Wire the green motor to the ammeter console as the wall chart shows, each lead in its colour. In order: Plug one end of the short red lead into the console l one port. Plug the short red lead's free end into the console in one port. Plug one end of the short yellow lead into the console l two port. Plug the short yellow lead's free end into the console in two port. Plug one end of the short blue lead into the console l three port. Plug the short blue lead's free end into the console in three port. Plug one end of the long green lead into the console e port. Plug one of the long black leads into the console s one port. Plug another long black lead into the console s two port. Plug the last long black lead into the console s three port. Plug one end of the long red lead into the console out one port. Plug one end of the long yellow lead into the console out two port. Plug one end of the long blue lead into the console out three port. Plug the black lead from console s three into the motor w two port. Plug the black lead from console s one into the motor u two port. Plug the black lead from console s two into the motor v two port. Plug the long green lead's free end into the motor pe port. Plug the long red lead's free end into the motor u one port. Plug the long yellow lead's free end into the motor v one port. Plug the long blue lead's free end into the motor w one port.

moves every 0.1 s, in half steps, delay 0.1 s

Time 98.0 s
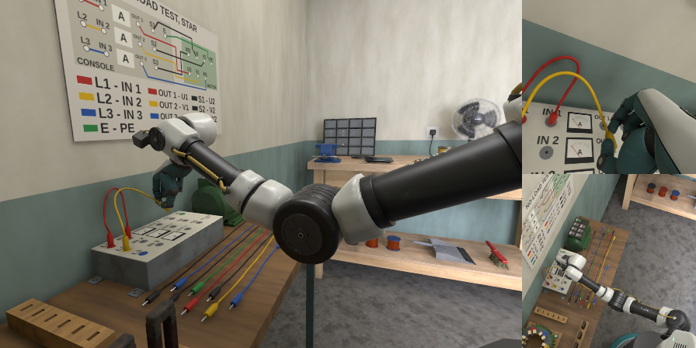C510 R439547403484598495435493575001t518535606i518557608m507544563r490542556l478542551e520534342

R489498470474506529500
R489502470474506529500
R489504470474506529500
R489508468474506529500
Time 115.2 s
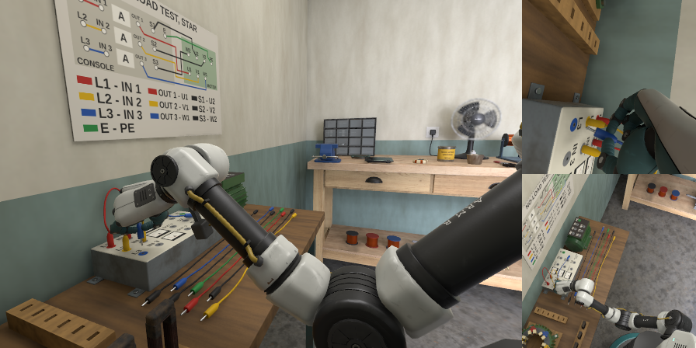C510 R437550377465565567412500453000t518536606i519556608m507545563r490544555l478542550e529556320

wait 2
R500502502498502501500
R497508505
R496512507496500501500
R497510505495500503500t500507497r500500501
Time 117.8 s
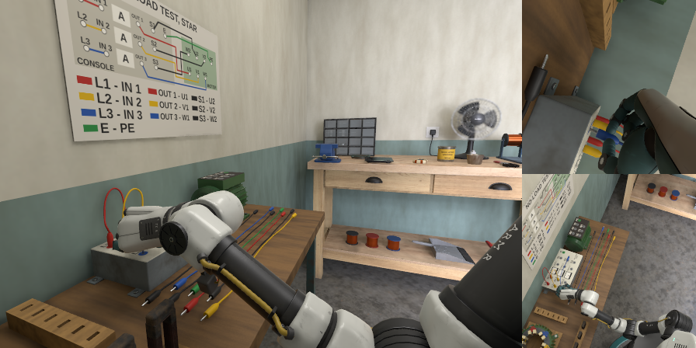C510 R438554376456537582411497454000t516536606i519556608m507545563r490544556l478542551e539566307

R501506496t504521487i504479483
R501514496t505525483i505477479
R499520496i505476479
R499520496t504521488i504480485
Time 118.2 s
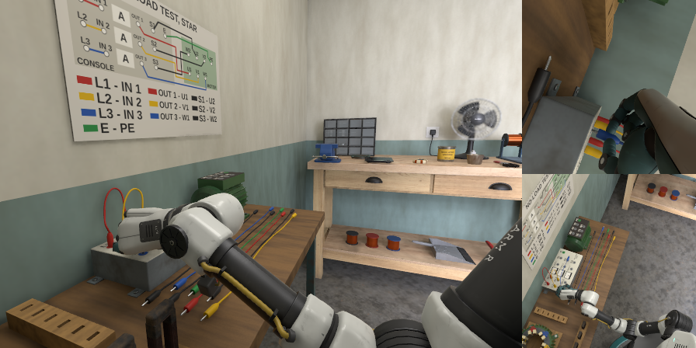C510 R438555375456536582411497454000t516536605i519556608m507545563r490544556l478542551e540566307

R501516494t502507497i501492496
R501512494t501498500i500501500
R501504496t502496501i500503499
R500492498499500498500t501495500i500504499
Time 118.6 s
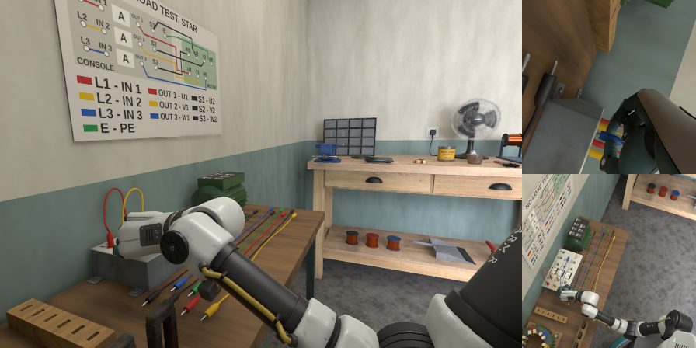C510 R438557375456537582411497454001t515535605i519556608m507545563r490544556l478542551e540566307

R500474500493500494500t501497500i500503500
R502466500486500490500
R503462503481500487500t501501500i500502500m500499505r500498503l500498504
R503462503481500485500t502504501i500495500m500498512r500497510l501497509
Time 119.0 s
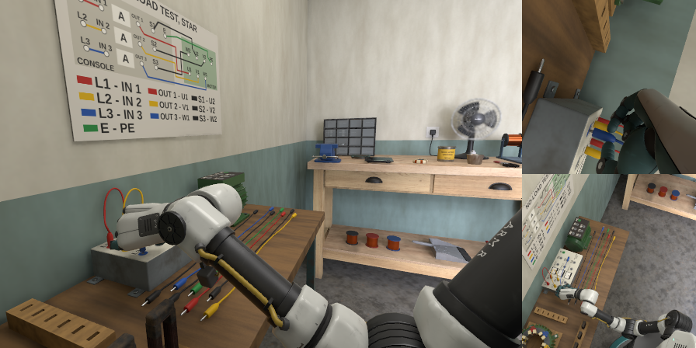C510 R438554375458544579411498454006t516532605i519560608m507545563r490543556l478542551e538565308

R502472500488500491500t501504501i500495500
R500486498495500497500t501504501
R500492498t500503500i500495500
R500492498i500495500
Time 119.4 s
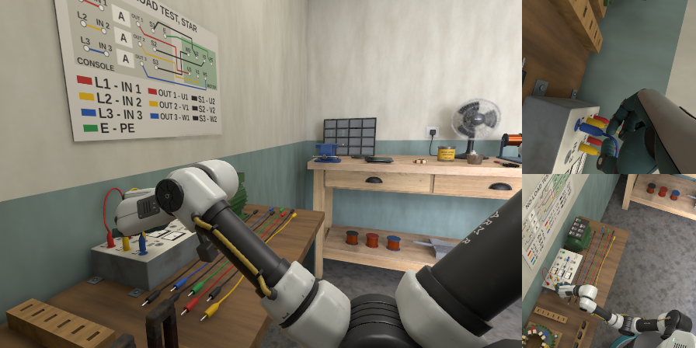C510 R439550376461552576411500454000t517536607i519556608m507543574r490540566l479539559e533561312

R500496498t500502500i501495500
R500500498t500503500i501495499
R500506498t500504500i501495498
R500514498t500505499i500499499
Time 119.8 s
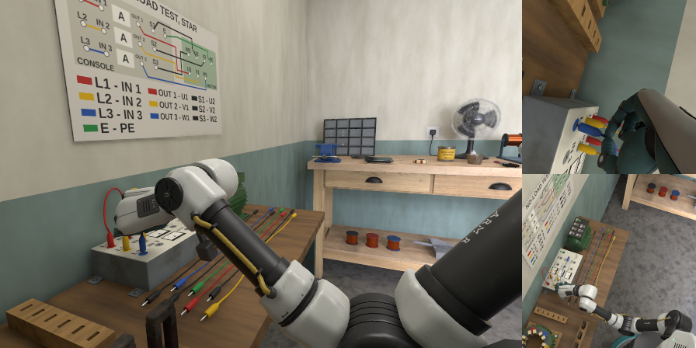C510 R438550376461552576411499454000t517537607i519552609m507543574r490541566l479539560e533561313

R500522498t500503499i500499499
R500530498t501511493i502489493m500500498r500500499l500500499
R496536499t505520485i505480484m500500497r500500497l501500497
R494540499t506520486i505479484m500500497
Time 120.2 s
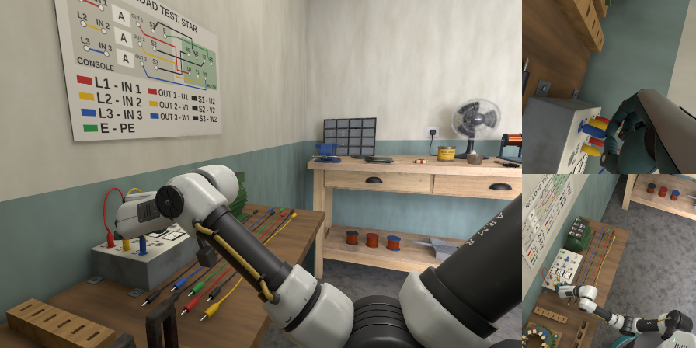C510 R438552376460551576411499454000t515540606i519552608m507543573r490541565l479539559e534562312

R496544501499500496500t506518488m500500497r500500497
R500544502t506518488m500500497r500500497l500500497
R501548502t506519488m500500497
R503550503i504480486m500500497r500500497
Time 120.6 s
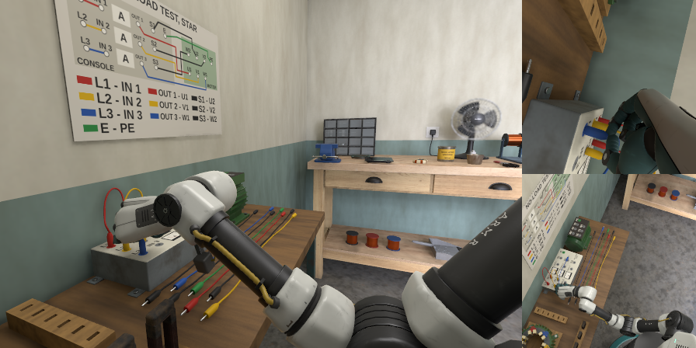C510 R437553376460551576411498454000t514542604i520550606m507543569r490540561l479539555e534562313

R504550501t507519487i505480485m500500497r500501497l501501498
Rt507520486m500500497
R504550499i505479483m500500497r500501498l500501499
Rt507521485m500501498l500501499
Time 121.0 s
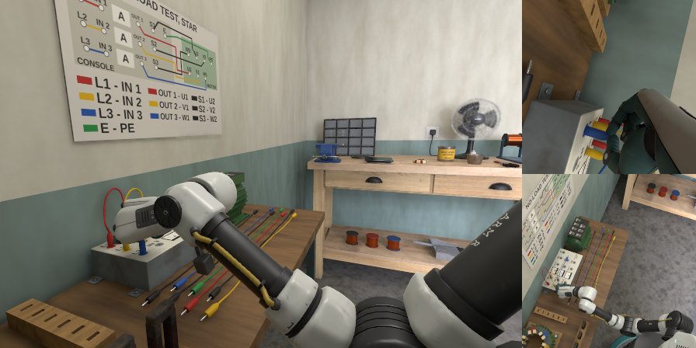C510 R437554376460550576411498455000t514543604i519550606m507544566r490541558l479540553e535562312

Rt508521484i506478482r500501498
Rm500501499l500501499
Rt508522483i506477481r499501499
Rl500501499
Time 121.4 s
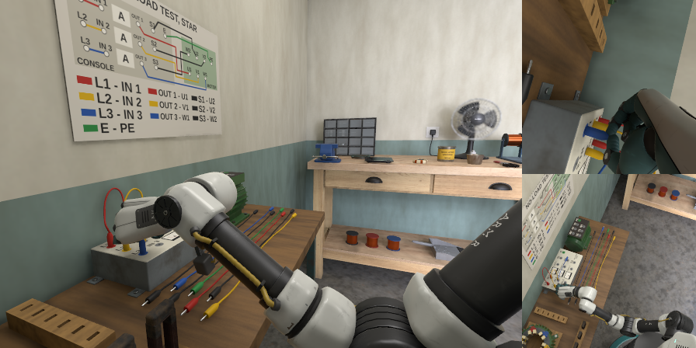C510 R437554376460550576411498455000t514543604i519551607m507545564r490542557l478541552e535562312

Rt508523482i506476480m500500499
Rr500501499
R502546500t508520485i505479483m499500500r500501500
R502536500t506508494i502491492m499499505r500500503l501499503
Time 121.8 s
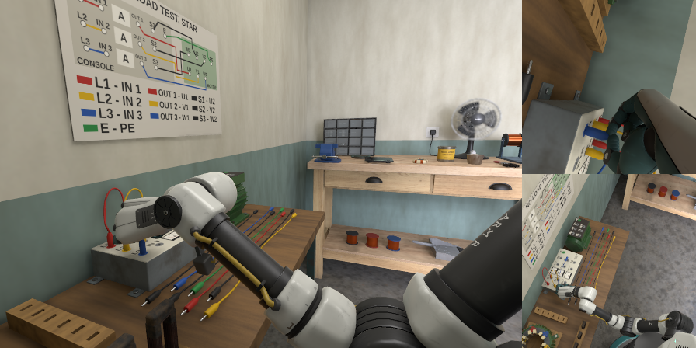C510 R437554376460550576411498455000t514543604i519551607m507545563r490543556l478542551e535562312

R500522498t504494501i499506500m500499509r500496505l501498507
R501506494t503488503i498512501m500500506r500498505l500499505
R503494486t505485505i498514502m500500503l500499503
R507486481t506486506m500500502r500500502l500500502
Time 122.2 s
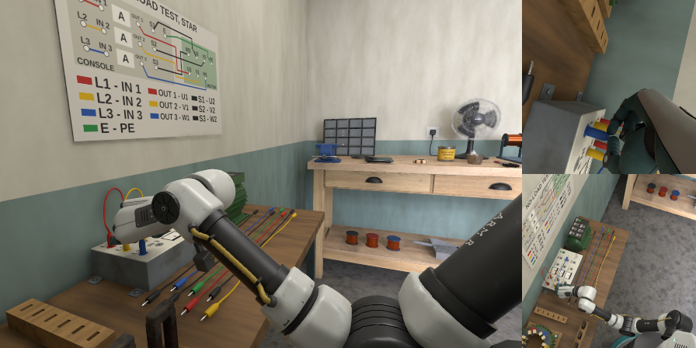C510 R437554375461553576411500454000t514537604i518559607m506544570r490540561l478540557e534562312

R514482477t506489503i500503501m500500502r500500502
R520478476500502500500i500499500m500500503r500500502l500500502
R533472483498508500500t504495499r500500502
R544470498496514501500t500501499r500500502
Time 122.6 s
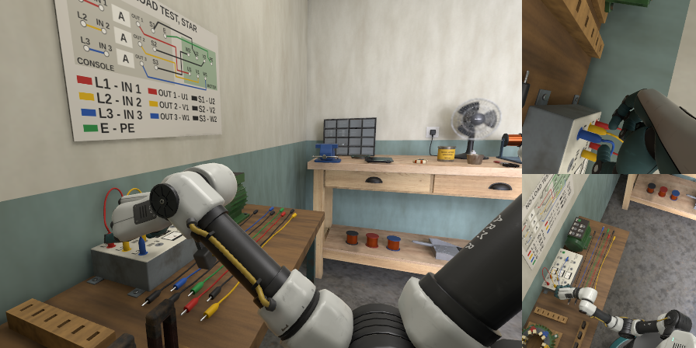C510 R439550372462553576411500455013t520526608i518564608m506544573r490540564l478540559e533562309

R557478520492522500500t498505499m500500501r500500502l501499501
R567486537487530501500
R577492546487534501500
R579494546487536501500t499502499
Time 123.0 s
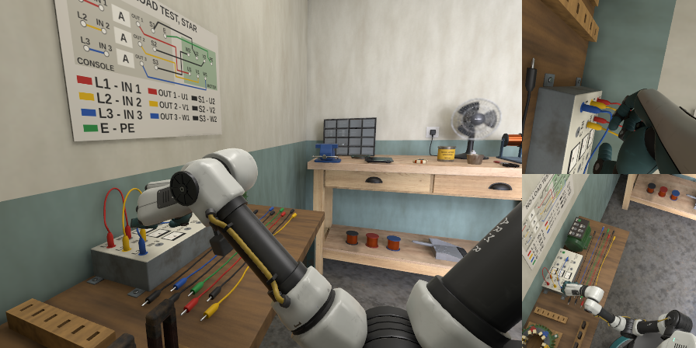C510 R452547377474558577404496471009t518530607i518564608m506543574r490540566l479539560e536563310

R579492546488536499500
R579492546486536499500
R579494546485536501500
R579494546487536501500
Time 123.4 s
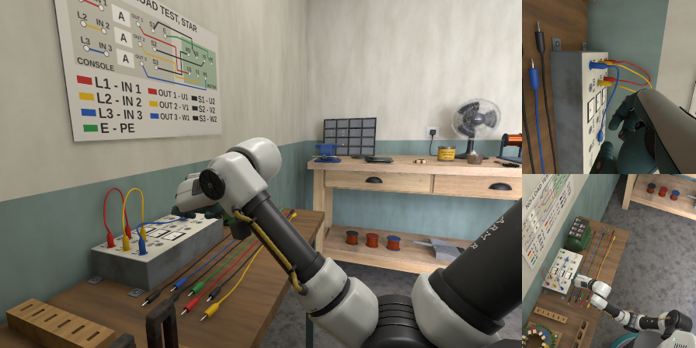C510 R471546388496567575400495499007t518531606i518564608m506543574r490540566l479539560e544566321

R579492546488536499500
R579492546486536499500
R579492546485536501500
R579494546487536501500
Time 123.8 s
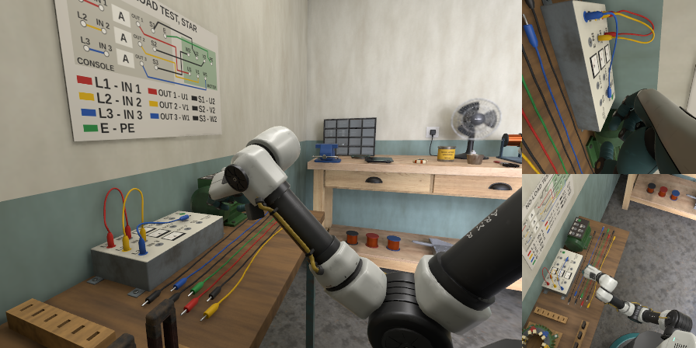C510 R486546397512573568403495522007t517531606i518564608m506543574r490540566l479539560e550566330

R577492546488536499500
R574492543488534499500
R561492536490528500500
R544494523492520500500
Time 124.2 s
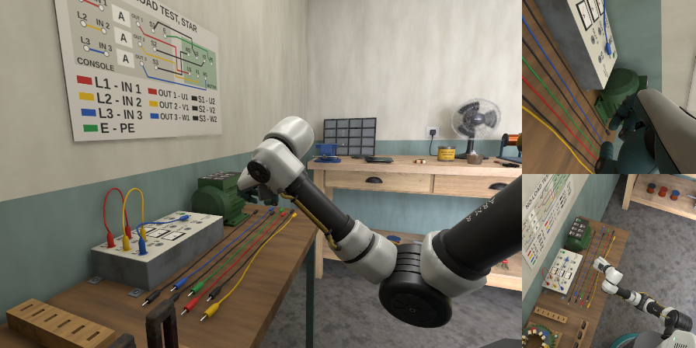C510 R502545406527578556411498545007t517531606i518564608m506543574r490540566l479539560e561562345

R524496512496512499500
R510496502
hold
hold
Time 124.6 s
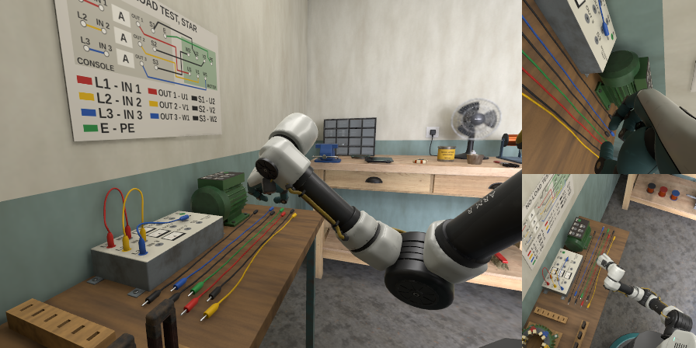C510 R507545409531580552414500552007t517531606i518564608m506543574r490540566l479539560e566559351

hold
hold
hold
R500498498
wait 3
B499498505
B497492519
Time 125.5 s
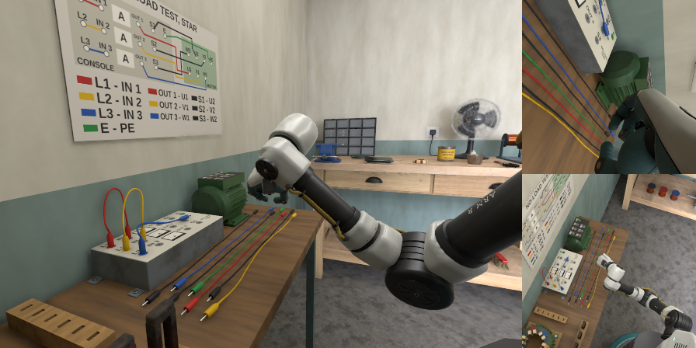C510 R507545409531579552414500552007t517531606i518564608m506543574r490540566l479539560e566559351

B494485537
R502498500 B492481547
B493482544
B495488530
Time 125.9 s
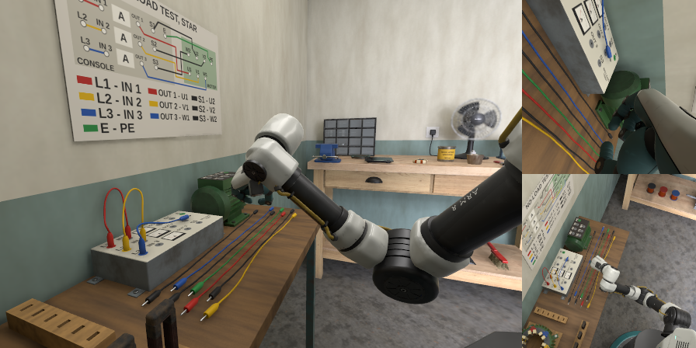C510 R494545406524580555409500541007t517531606i518564608m506543574r490540566l479539560e560559355

hold
hold
hold
hold
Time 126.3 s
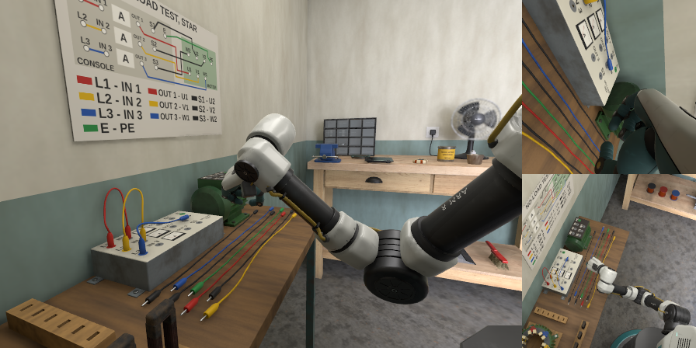C510 R491545403523579556408500539007t517531606i518564608m506543574r490540566l479539560e558559355

hold
hold
hold
hold
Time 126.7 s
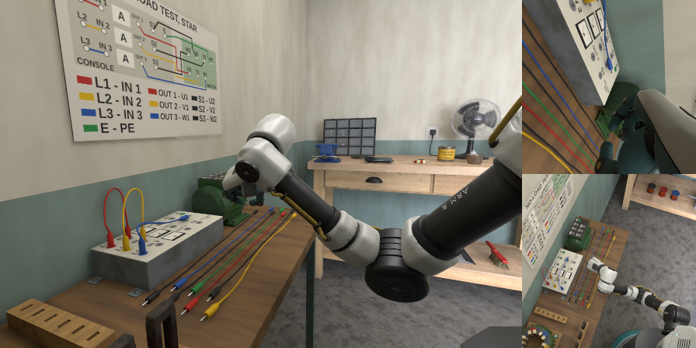C510 R492545404523579556408500539007t517531606i518564608m506543574r490540566l479539560e558559355

R487496501
R473498510
R447500522
R424502531
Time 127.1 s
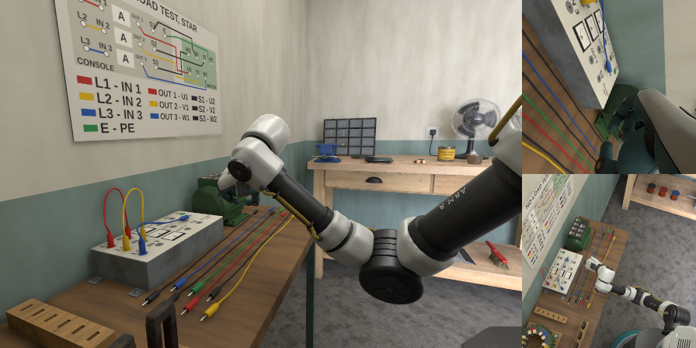C510 R488546406523580556408500539007t517531606i518564608m506543574r490540566l479539560e555559354

R409502535
R403502536
R402502538
R402502539
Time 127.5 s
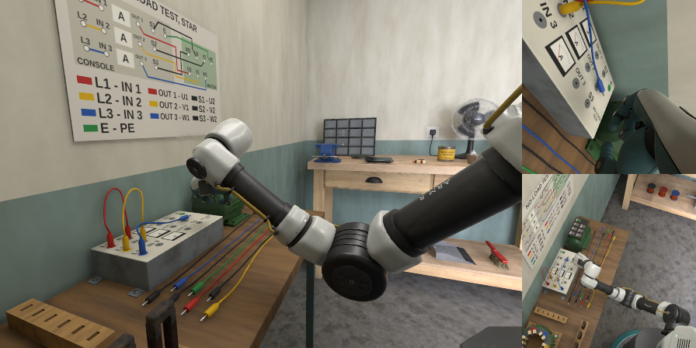C510 R469547413524580555408500539007t517531606i518564608m506543574r490540566l479539560e539553349

R406502539500498502500
R416500533
R436498525
R457498514
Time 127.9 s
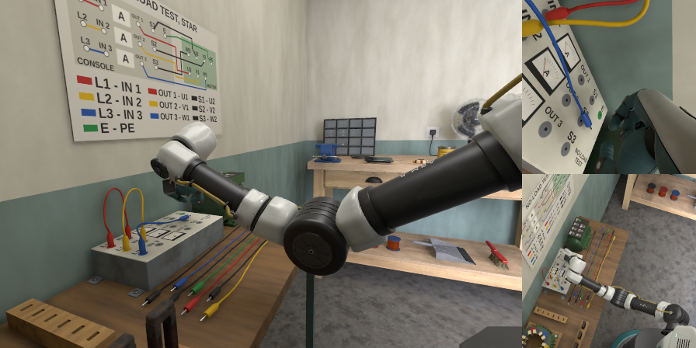C510 R450548421524580555408501539007t517531606i518564608m506543574r490540566l479539560e524541347

R482498506
R496496501
hold
hold
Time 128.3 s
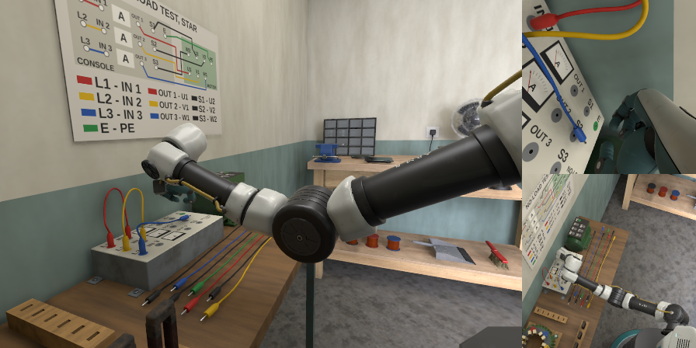C510 R446548423523580555408500538007t517531606i518564608m506543574r490540566l479539560e519536347

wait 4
R502494499
hold
hold
hold
R503510497
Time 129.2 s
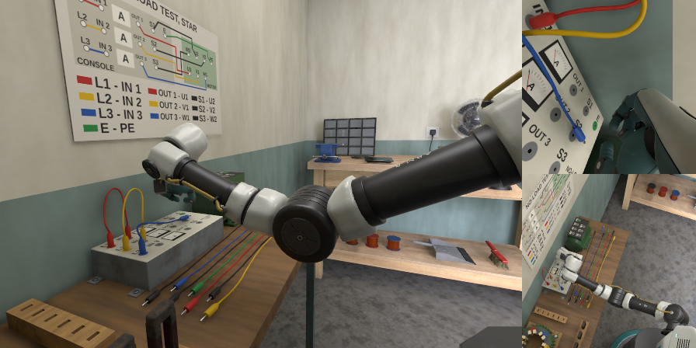C510 R447548423523580555408500538007t517531606i518564608m506543574r490540566l479539560e519536347

R501524494498502501500
R502538492
R500542492498502501500
R502540492498502501500
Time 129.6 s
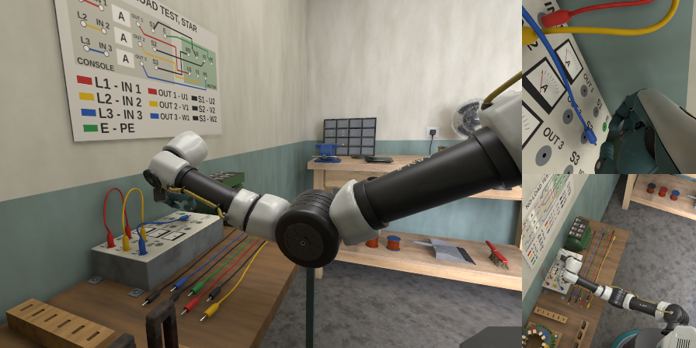C510 R446556422523581554408500539007t517531606i518564608m506543574r490540566l479539560e521538346

R503530497
R503522497
R502514499t500504500i500495500
R500506498
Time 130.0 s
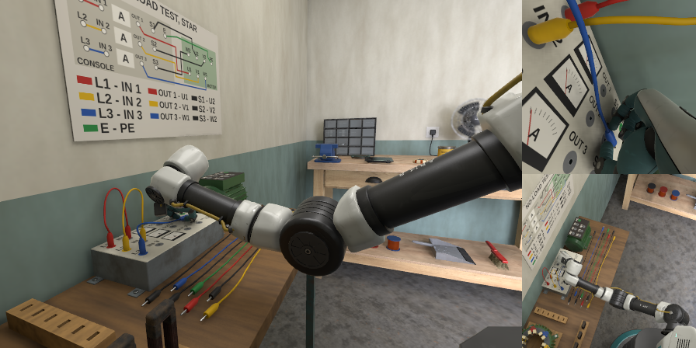C510 R447561422523582553408500540007t517531606i518564608m506543574r490540566l479539560e522540346

hold
R503506497t500502500i500495500
hold
Rt500502500i500495500
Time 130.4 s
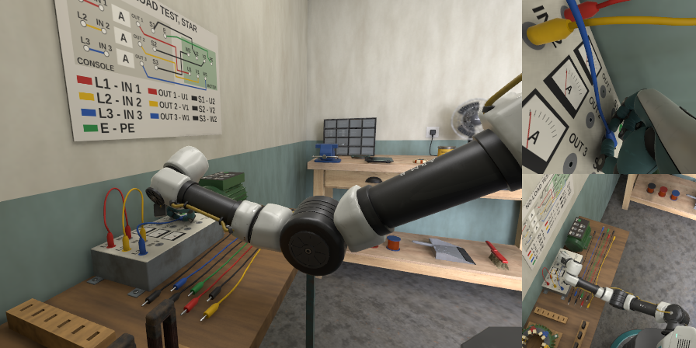C510 R446561422522582553408499540001t517535606i518560608m506543574r490540566l479539560e522540346

Rt500499499i500498499l500500499
Rt501503497i501495497m500500497r500500498l500500498
R505504497t502508495i502490494r500500497l501500497
R505496495t502513493i503486492m500500497
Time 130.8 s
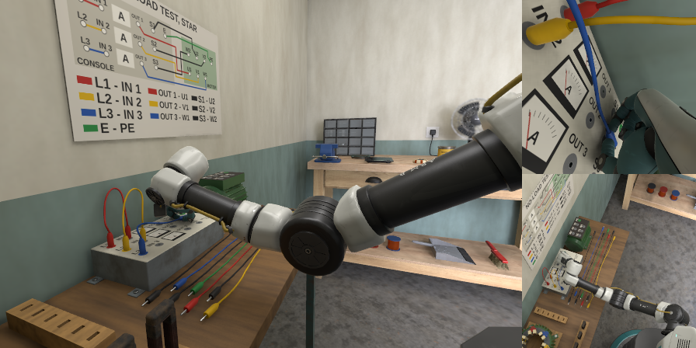C510 R446561422522582553408499540000t518536605i518559607m506544573r490540565l479539559e522540346

R504484493m500500497r500500497l501501497
R502470492498500501500t501513493i503486493m500500497r500500497
R500458490494504507500t501509495i502490495m500500497l500500498
R502460484489508512500t500505498i501494498m500500497r500500497l500500498
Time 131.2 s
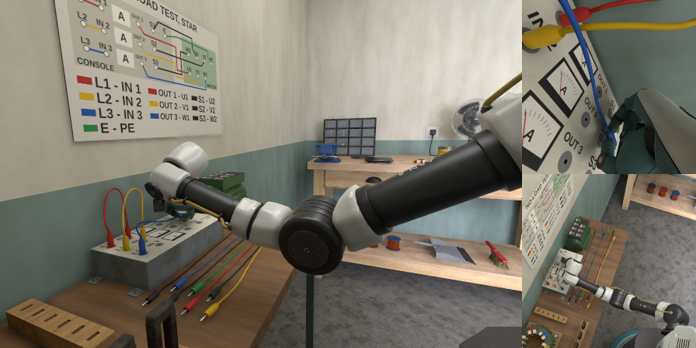C510 R446558421522582552409499540000t518536605i518558607m507544569r490540561l479540555e522540346

R501464478483510518500i501494497m500500497l500500498
R501470471478512521500m500500497r500501497l500501498
R501472469475514525500m500500497l500501498
R499476469475514525500
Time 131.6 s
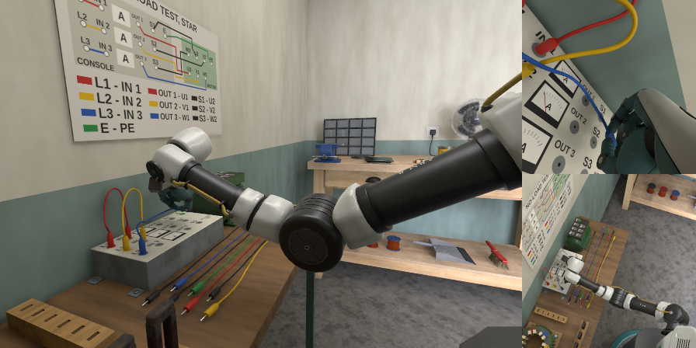C510 R446552417514591540412493548000t518536606i518558608m507544565r490541558l479540553e522539347

R499478469475514525500m500501498r500501498l500501498
R499480469475514525500
R501482469475514525500
R501484469475514525500r499502499l500501500
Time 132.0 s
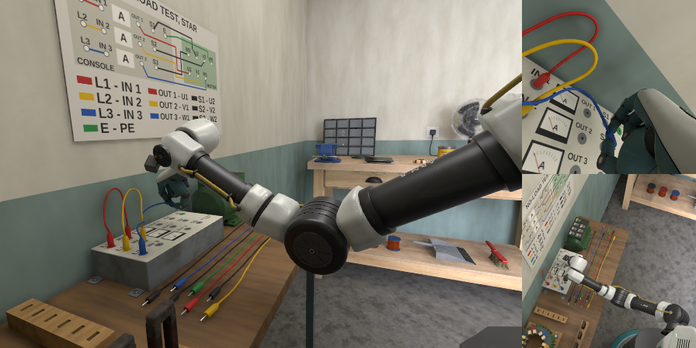C510 R445549410500598522420487558001t518536606i518558608m507545563r490542556l478541551e524541348

R502486467473514524500
R500490467473514524500
R499490469475514525500
R499494469475514525500
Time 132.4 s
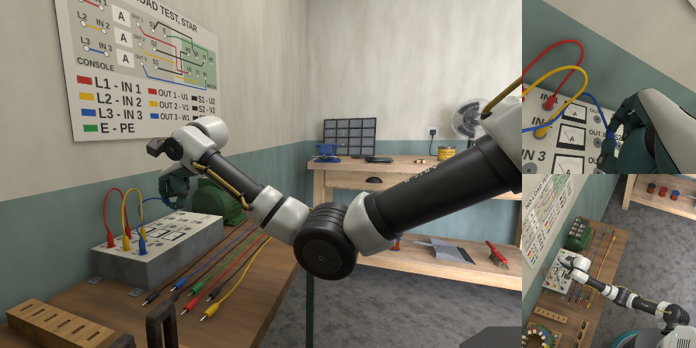C510 R444547403484599505429485568001t518536606i518558608m507545563r490543556l478542551e528544349

R501494469475514525500
R501498469475514525500
R499498469475514525500
R499500469475514527500
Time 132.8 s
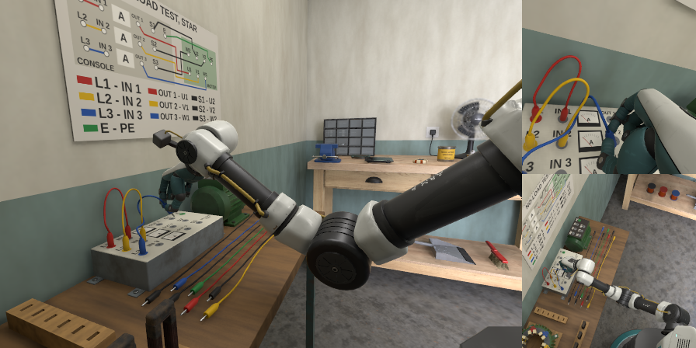C510 R443547397467594491439486578001t518536606i518558608m507545563r489543556l478542551e533549350

R500502467475514527500
R500506467475514525500
R500508467475514525500
R499510469475514525500
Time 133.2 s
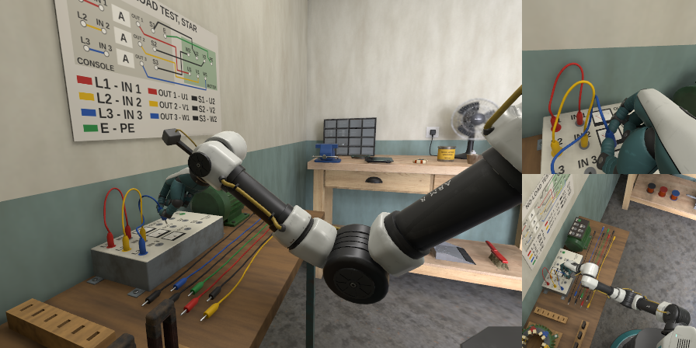C510 R442548390449583479449490586001t518536606i518558608m507545563r489543556l478542551e539554349

R499512469477514525500
R499512471478512523500
R500510475481510520500
R500506482486508515500
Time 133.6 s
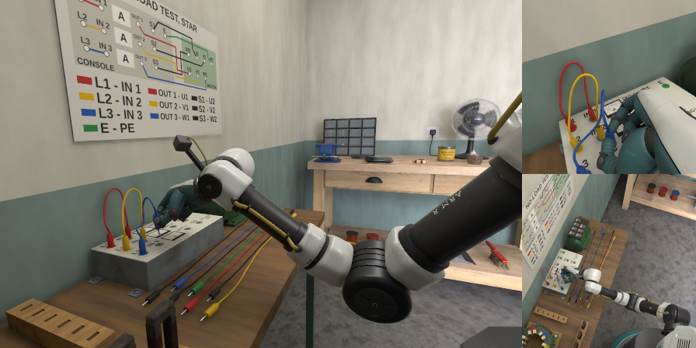C510 R441550384432568472460498591001t518536606i518558608m507545563r489543556l478542551e547561345

R501502488
hold
R501496496500500502500
R500496498
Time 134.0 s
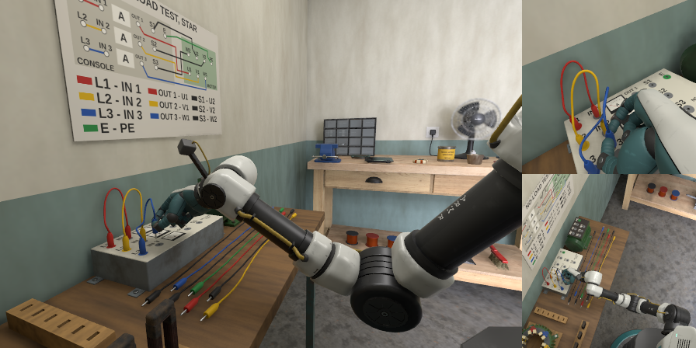C510 R441551382430565471461500592001t518536606i518558608m507545563r489543556l478542551e548562344

hold
hold
hold
R503500497505500497500
R507504496508500494500
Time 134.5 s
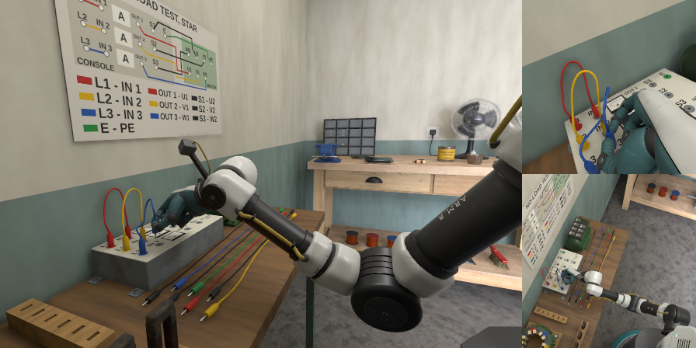C510 R441551383429564471462500592001t518536606i518558608m507545563r489543556l478542551e548562344

R509508496508500492500
R507508496508500494500
R503506497
R500506498502500499500
